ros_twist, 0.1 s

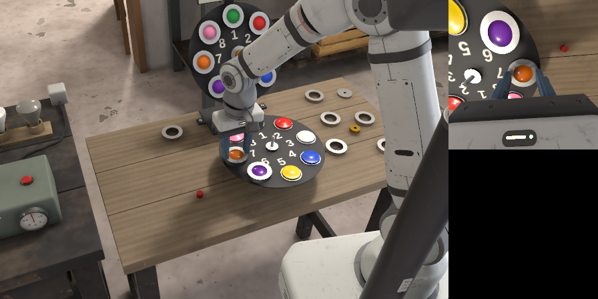R 422 257 99, 0 0 -100, -23 97 0, 45. Camera -356 446 847, 72 -15 -68, -18 -98 2

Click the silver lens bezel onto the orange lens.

twist: {linear: {x: 0.039, y: 0.083, z: 0.042}, angular: {x: 0.00, y: 0.00, z: -0.13}}
gripper: {position: 0.045}
